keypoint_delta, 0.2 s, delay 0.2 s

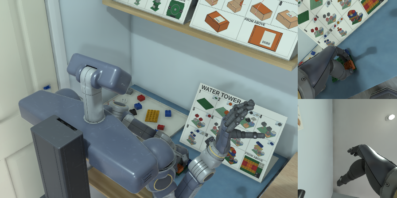R 318 700 882, 91 -41 -8, -40 -90 16, 96, tips 15 -12 123, 21 106 124, 4 106 125, -13 107 122, -28 104 102. L 137 1193 1176, 0 100 -1, -68 -1 -74, 25, tips 15 -27 124, 24 -67 125, 7 -67 125, -10 -43 56, -22 -41 51. Base. Camera 1229, 0 58 82, 100 -1 0

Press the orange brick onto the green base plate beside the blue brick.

Rt500500500i500500500r500500500 L499503501511500510490500489t505464485i497519494m498518493r500500500l500500500 B500500500
